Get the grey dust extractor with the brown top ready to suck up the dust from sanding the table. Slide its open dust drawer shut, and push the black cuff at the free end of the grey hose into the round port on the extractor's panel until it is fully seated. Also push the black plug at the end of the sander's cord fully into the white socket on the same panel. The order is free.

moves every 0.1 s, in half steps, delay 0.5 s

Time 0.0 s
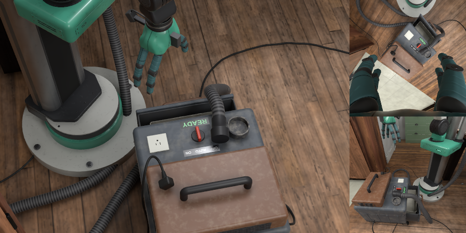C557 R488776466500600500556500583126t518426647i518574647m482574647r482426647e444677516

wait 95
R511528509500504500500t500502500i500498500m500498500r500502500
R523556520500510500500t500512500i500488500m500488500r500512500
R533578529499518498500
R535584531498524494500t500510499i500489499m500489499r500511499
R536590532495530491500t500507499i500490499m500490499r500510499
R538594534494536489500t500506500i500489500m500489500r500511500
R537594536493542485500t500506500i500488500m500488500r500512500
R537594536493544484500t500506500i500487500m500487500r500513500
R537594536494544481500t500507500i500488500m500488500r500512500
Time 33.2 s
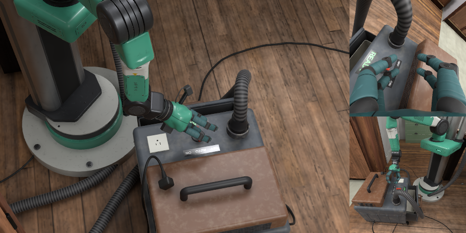C557 R515854468568573502553452430043t518470647i518530647m482529647r482471647e470731471

R485482473472470537500
R485482473473468538500
R484480470475468540500
R481480468480470542500
R481480466483470544500
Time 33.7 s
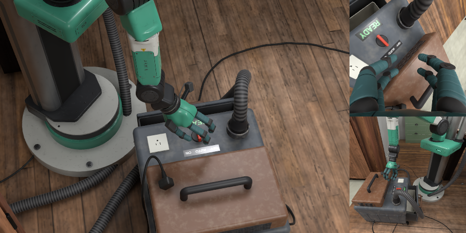C557 R510849460542590491584458466044t518470647i518530647m482530647r482470647e472719480

R479478463488470546500
R478476459492472547500
R472476454497474547500
R466480448501478548500
R464492449505484542500
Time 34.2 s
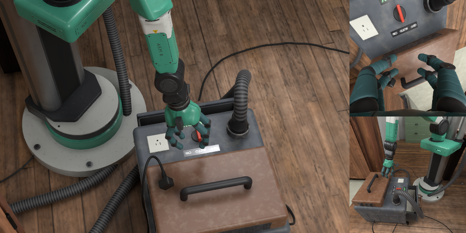C557 R505845453515597481599484495044t518470647i518530647m482530647r482470647e476714487

R466508454509490533500
R473526469506496519500
R482536483502500508500
R489526493501500502500
hold
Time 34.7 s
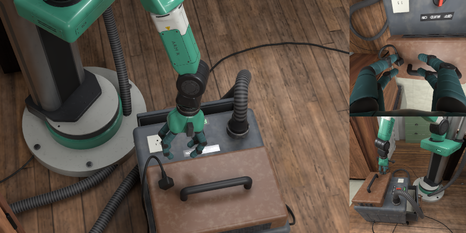C557 R496839440478595478594527520044t518470647i518530647m482530647r482470647e478719486

hold
hold
hold
hold
hold
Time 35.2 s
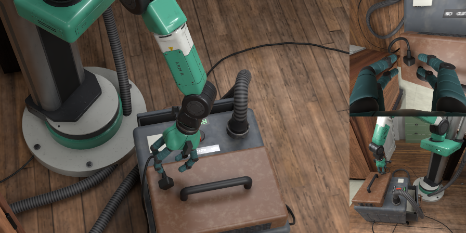C557 R491845436470593481591534523044t518470647i518530647m482530647r482470647e479726481

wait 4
R497518499501500504500
R494536496500502506500
R491546492
R491542492499502504500
R491534492
R490532495
R490526495
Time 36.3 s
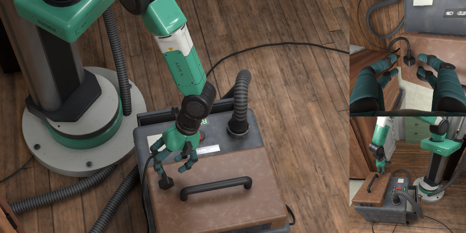C557 R491848436468593481590536523044t518470647i518530647m482530647r482470647e480729480

R492520494
hold
R497504499
hold
Rt500506500i500495500m500495500r500505500
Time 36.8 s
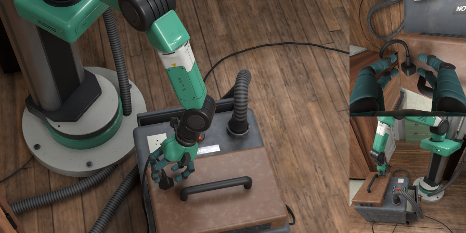C557 R488857434466592481590538522044t518470647i518530647m482530647r482470647e481737477

hold
Ri500495500m500495500r500505500
Rt500506500i500495500m500495500r500505500
Rt500506500i500495500m500495500r500505500
Rt500506500i500495500m500495500r500505500
Rt500506500i500495500m500500499r500500499
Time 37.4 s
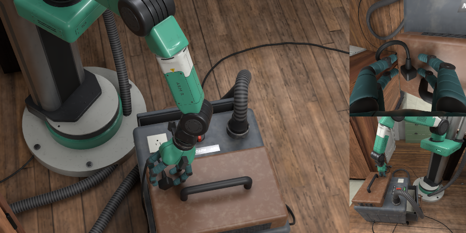C557 R487859433466592481590538522040t518472647i518528647m482528647r482471647e481738476

Rt500506500i500495500m500501500r500500499
Rt500506500i500495500
Rt500506500i500495500
Rt500506500i500495500
Rt500506500i500495500
